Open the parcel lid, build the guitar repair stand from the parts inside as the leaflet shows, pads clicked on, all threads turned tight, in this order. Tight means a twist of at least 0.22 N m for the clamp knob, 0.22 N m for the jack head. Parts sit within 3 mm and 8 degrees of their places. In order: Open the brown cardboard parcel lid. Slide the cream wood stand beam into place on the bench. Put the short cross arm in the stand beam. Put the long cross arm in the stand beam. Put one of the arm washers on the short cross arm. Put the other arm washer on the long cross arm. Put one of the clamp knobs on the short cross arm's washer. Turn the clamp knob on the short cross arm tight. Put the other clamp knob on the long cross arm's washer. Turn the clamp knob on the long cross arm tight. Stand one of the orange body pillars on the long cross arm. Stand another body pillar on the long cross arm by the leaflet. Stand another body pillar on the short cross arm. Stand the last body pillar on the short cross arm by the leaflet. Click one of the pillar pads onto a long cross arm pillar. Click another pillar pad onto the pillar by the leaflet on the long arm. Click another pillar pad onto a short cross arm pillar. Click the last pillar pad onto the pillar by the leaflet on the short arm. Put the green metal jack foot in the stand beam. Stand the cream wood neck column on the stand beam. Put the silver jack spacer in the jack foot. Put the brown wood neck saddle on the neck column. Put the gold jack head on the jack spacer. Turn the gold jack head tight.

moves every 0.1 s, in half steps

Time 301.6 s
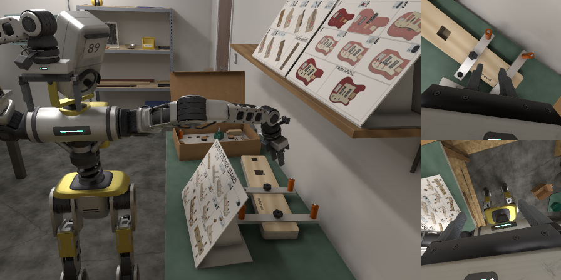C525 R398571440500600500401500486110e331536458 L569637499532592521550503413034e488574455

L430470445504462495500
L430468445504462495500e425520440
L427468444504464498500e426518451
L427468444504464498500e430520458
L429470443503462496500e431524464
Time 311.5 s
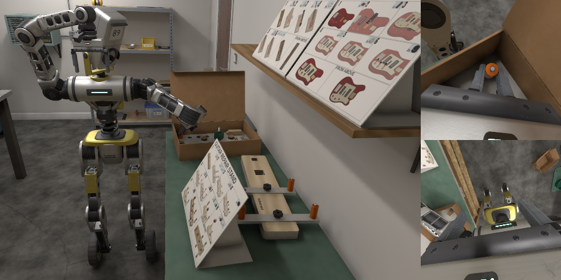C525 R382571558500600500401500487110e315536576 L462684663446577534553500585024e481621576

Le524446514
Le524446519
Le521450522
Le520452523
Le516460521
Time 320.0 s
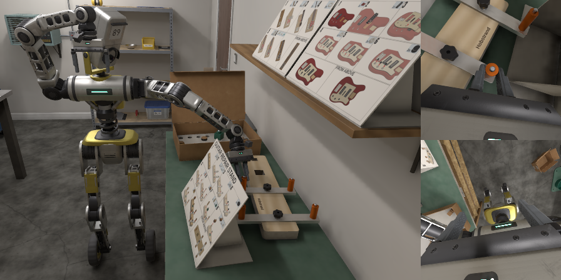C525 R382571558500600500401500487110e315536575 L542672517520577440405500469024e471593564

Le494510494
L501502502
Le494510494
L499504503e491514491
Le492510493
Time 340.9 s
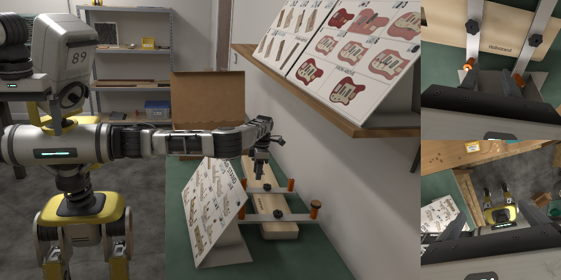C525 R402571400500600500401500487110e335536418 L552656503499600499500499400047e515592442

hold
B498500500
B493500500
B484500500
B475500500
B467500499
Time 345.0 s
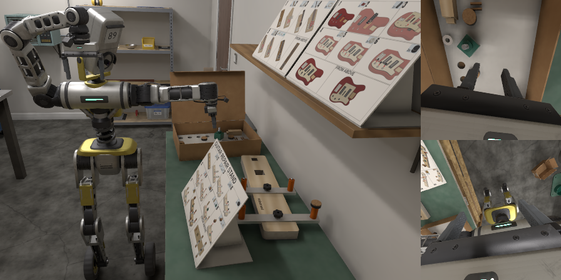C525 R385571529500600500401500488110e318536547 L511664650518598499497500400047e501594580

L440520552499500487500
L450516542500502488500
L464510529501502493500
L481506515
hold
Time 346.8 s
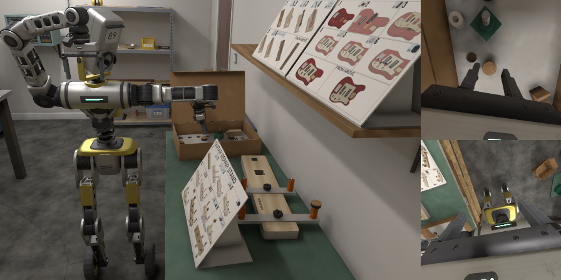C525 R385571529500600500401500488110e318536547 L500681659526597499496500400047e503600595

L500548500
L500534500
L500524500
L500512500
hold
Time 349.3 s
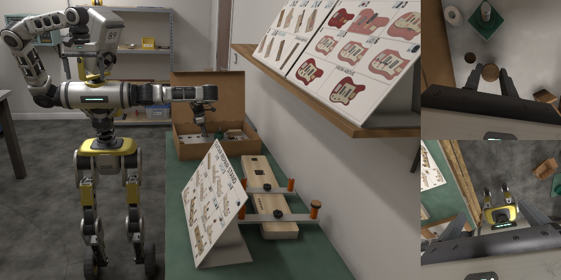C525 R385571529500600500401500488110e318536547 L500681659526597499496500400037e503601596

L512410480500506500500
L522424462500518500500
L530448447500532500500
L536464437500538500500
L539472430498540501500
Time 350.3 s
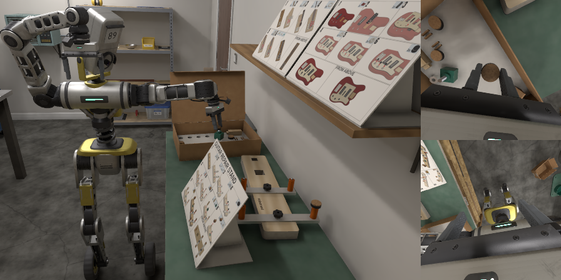C525 R385571529500600500401500488110e318536547 L518658627521597485439500420037e497588567

L538474428500538500500
L540474427500538500500
L541474429500540500500
L539474430498540501500
L538474428498538501500
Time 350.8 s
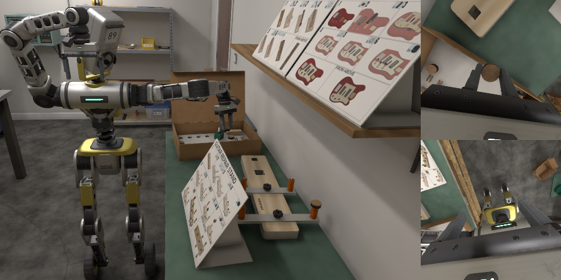C525 R385571529500600500401500488110e318536547 L529651607513597478415500448037e491584556

L539474430500538500500
L539474430499538498500
L537476431499536498500
L536476434500536500500
L530480447500530500500
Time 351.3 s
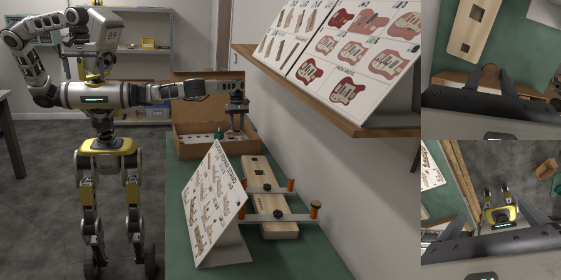C525 R385571529500600500401500488110e318536547 L540644589505597475402500480037e487583551

L521486461499522498500
L512494480
L503498494
L500500500500500500500
hold
B501500500
B509500500
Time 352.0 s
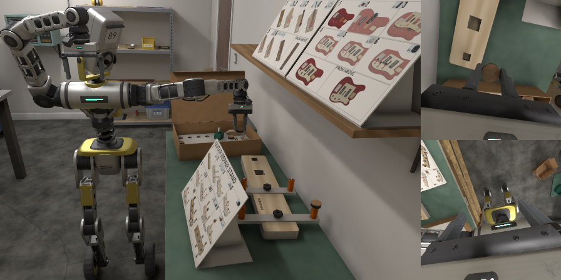C525 R385571529500600500401500488110e318536547 L542643585504597475401501487037e487582550

B523500501
B538500502
B549500502
B556500502
B556500502
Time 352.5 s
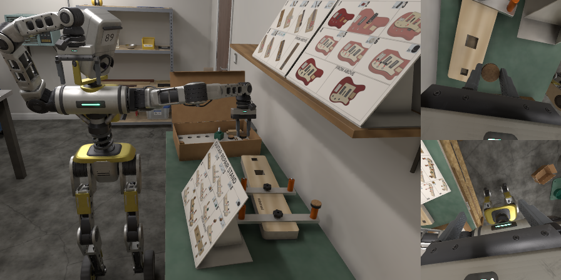C525 R388571508500600500401500488110e321536526 L544643566504597475401501486037e490582530

B551500502
B542500502
B528500501
B512500500
L498498505498500501500
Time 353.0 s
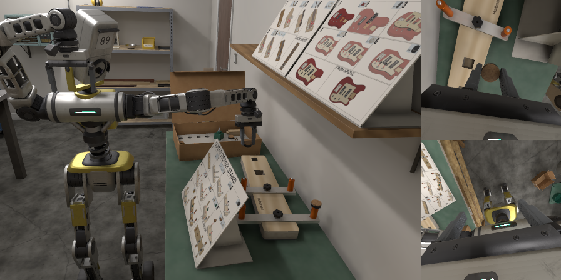C525 R391571488500600500401500487110e324536506 L547643546504597475401501486037e492583511

hold
hold
hold
hold
hold
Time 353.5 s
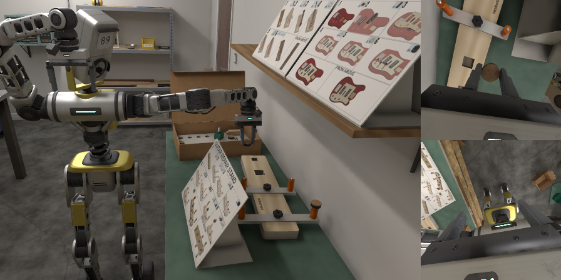C525 R391571489500600500401500487110e324536507 L547643547504597474401500486037e492582512

L496502484500508500500
L494506464500518500500
L492508447500528500500
L489508438500534500500
L486508432500536500500
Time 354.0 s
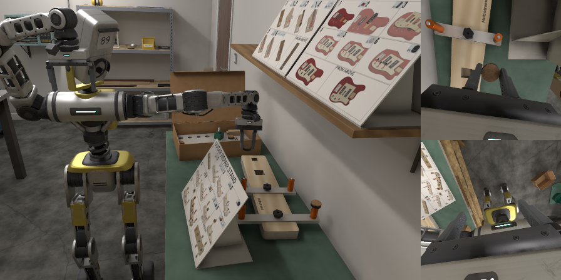C525 R391571489500600500401500487110e324536507 L545644537499597474400500505037e489583507

L486508432500536500500
L488510432500536500500
L488510432500536500500
L488510432498536501500
L488508432498536501500
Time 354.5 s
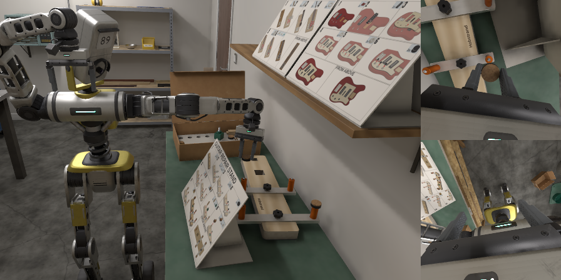C525 R391571489500600500401500487110e324536507 L542647518490597476408500538037e483584500

L489510433500534500500e481502483
L489510433500536500500
L489508433499536498500
L487508434499536498500
L487510434500536500500
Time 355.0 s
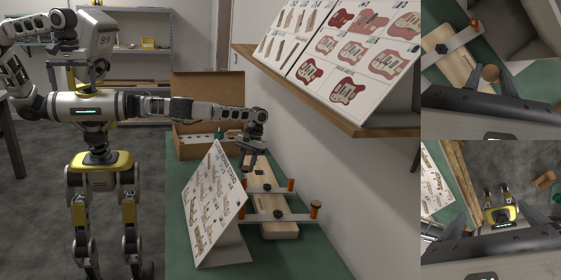C525 R391571489500600500401500487110e324536507 L539649500483597481426500567037e478586495

L489510433500536500500
L489510433500534500500
L489510433500534500500
L489508433498536501500
L490512435498536501500
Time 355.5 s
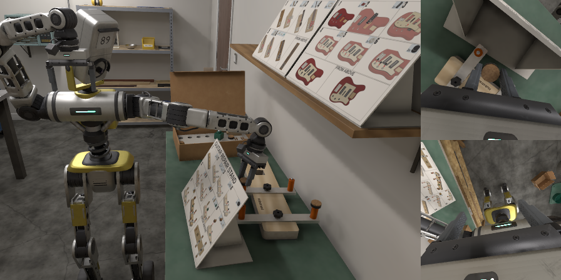C525 R391571489500600500401500487110e324536507 L536652482477597488452500588037e477591493

L492526443499532498500
L492540456499526498500e507524501
L495548473498514501500
L499546489
L501530497
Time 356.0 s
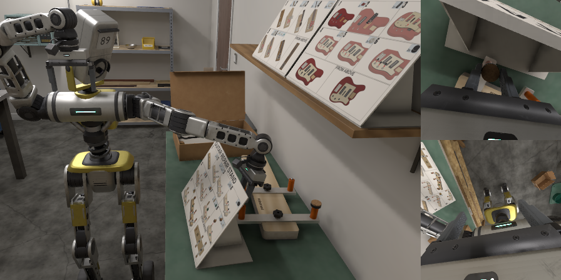C525 R391571489500600500401500487110e324536507 L534662472475596492470500595037e479598494

hold
hold
hold
hold
L500504500502500499500
L498510501
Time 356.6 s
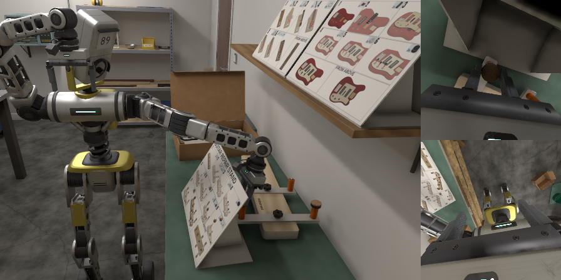C525 R391571489500600500401500487110e324536507 L535664472476597492470500595037e479599494

L498512501
L500510500
L500510500
L500508500
L498504501
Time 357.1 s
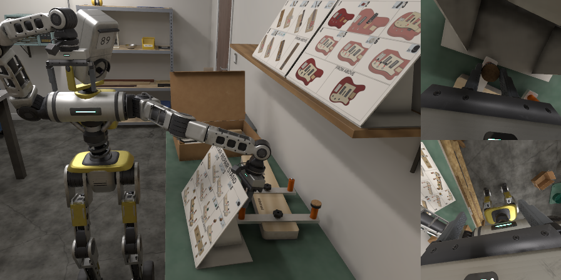C525 R391571489500600500401500487110e324536507 L534667472476597492470500595037e479601493

L500502500
L502502499
hold
L503502501
L501502502
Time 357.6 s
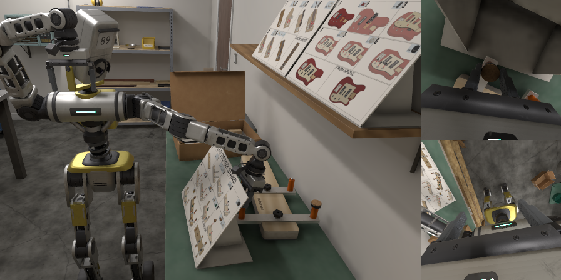C525 R391571489500600500401500487110e324536507 L535667472476597492470500595037e479601494

hold
L498502501
L499502498
L499506498
L500508500
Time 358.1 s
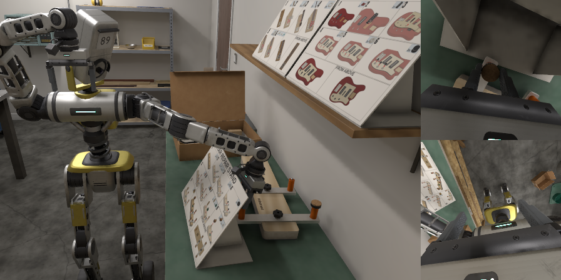C525 R391571489500600500401500487110e324536507 L534668472476597492470500595037e479602493

L500506500
L500506500
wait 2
L500508500
L500512500
L501516502
L501522502
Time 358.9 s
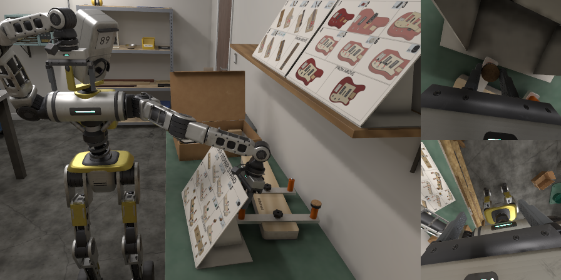C525 R390571489500600500401500487110e324536507 L534668472476597492470500595037e479602494

L500526500
L500532500
L501534502
L501534502503500501500
L502504499
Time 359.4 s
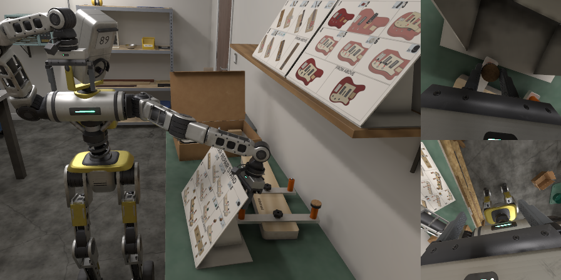C525 R390571490500600500401500487110e324536507 L534669472476597492470500595037e480603494

hold
L502504499500500500500
L500504500
hold
hold
L502502499
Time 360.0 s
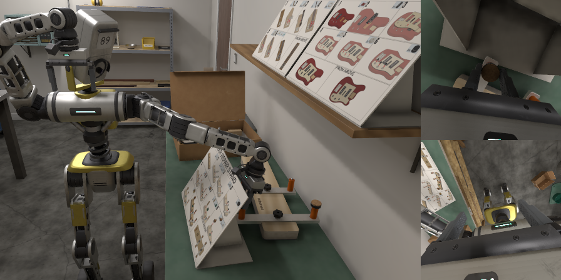C525 R391571489500600500401500487110e324536507 L535669472476597492470500595037e479602494

hold
hold
hold
L500500500500500500500
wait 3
L500500500500500500510
L500500500500500500509
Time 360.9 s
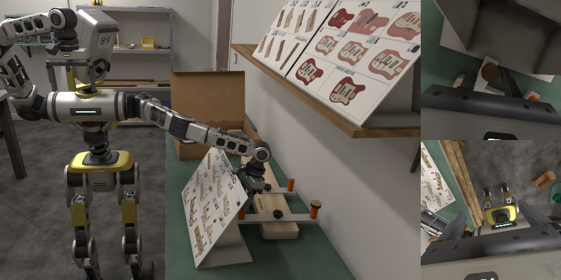C525 R391571489500600500401500487110e324536507 L535669472475597492470500595047e479602494

hold
hold
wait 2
L501478506502500499500
L502458517
L511456544503488496500
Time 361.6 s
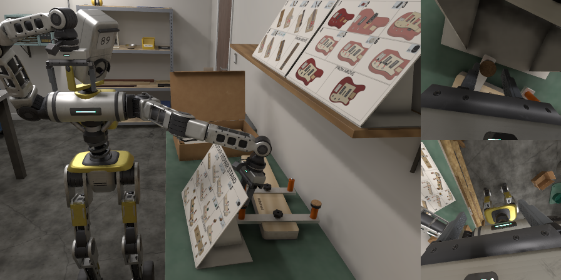C525 R391571489500600500401500487110e324536507 L535663474476597493469499595046e479600493

L522470574504474495500
L531482590504468495500
L533492598505468497500e518486515
L532496601507468496500e524490519
L533496603507468496500e526496522
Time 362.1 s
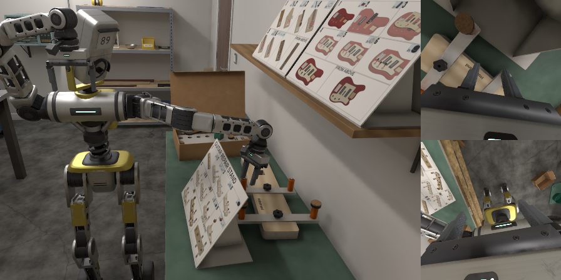C525 R391571489500600500401500487110e324536507 L543659500483598491442497581046e481595495

L534496600506470494500e530500525
L534496600506470494500e531500528
L532496601505468497500e535500535
L533496603505468497500e539498542
L532496601506468494500e536500542
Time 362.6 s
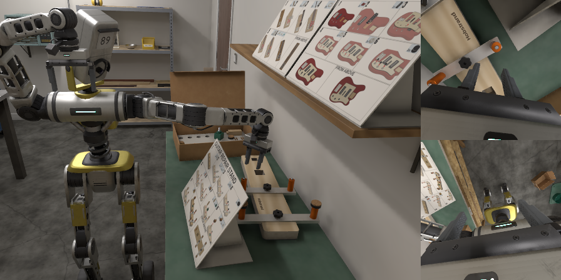C525 R391571489500600500401500487110e324536507 L551658528489599492421496561046e490595505

L532496601506468494500
L532496601506468494500
L533496603507468496500
L532496601507468496500
L532496601504468495500
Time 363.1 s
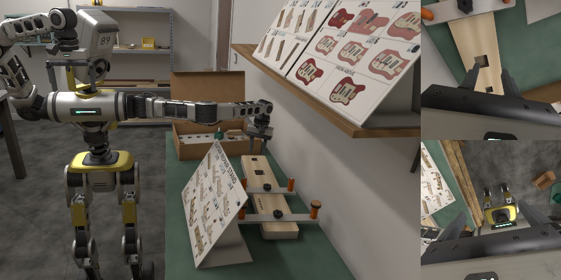C525 R391571489500600500401500487110e324536507 L560657556495600495406497534046e500597519

L532496601504470495500
L532494601506470494500
L533496598506468494500
L531496595506470494500
L524496578504476495500
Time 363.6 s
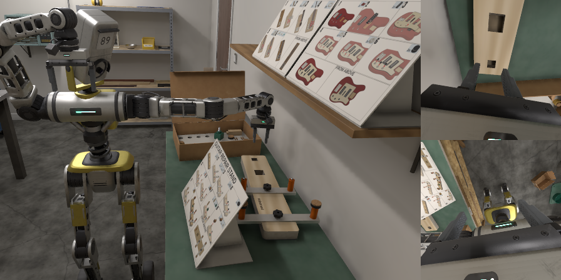C525 R391571489500600500401500487110e324536507 L568656582499600500400499506046e507600541

L518498554503484496500
L511500528502492499500
hold
hold
hold
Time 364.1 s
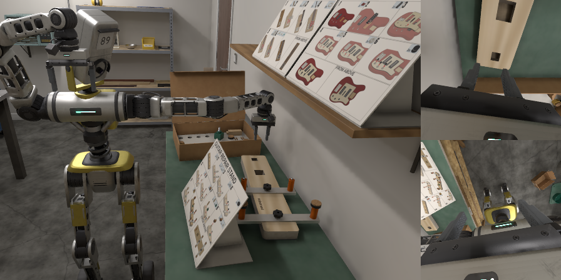C525 R391571489500600500401500487110e324536507 L569655588500600501400500500046e508601550

B497500500
B489500500
B476500500
B464500499
B453500499
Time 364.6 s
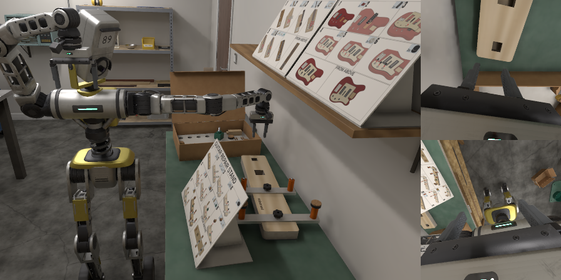C525 R389571500500600500401500487110e323536516 L568655599500600501400500501046e507601558

B445500499
B439500499
B436500499
B436500499
B439500499
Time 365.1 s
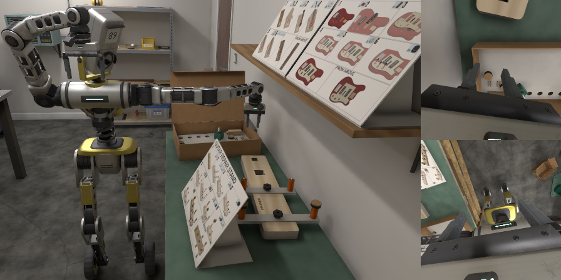C525 R385571534500600500401500488110e318536549 L564655632500600501400500501046e502601591

B443500499
B450500499
B459500499
B470500500
B483500500
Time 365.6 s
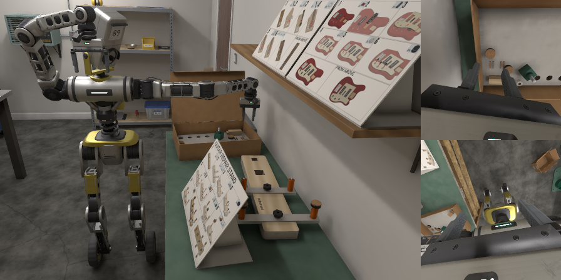C525 R382571557500600500401500488110e315536574 L561655654500600500400500501046e499601615

hold
hold
hold
hold
hold
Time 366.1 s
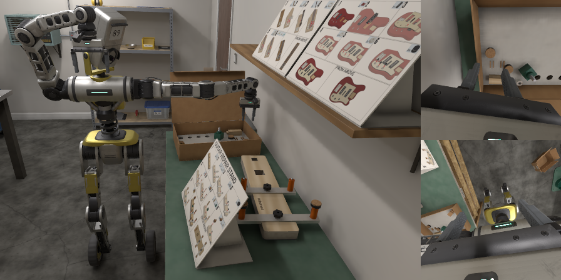C525 R382571557500600500401500488110e315536575 L561655654500600501400500501046e499601616

hold
hold
L500502500497492499500
L500506500495484496500
L500510500493474495500
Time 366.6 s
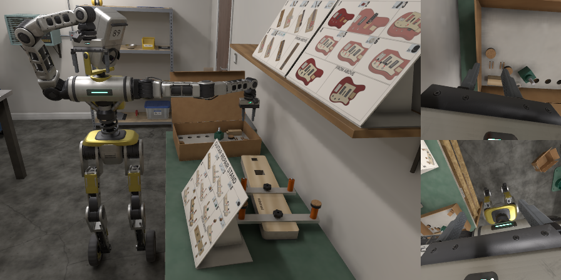C525 R382571557500600500401500488110e315536575 L561656654502600498400502493046e499601616

L501510497490470494500
L501512497489468492500
L501512497491466491500
L502512499490466494500
L502512499490468494500
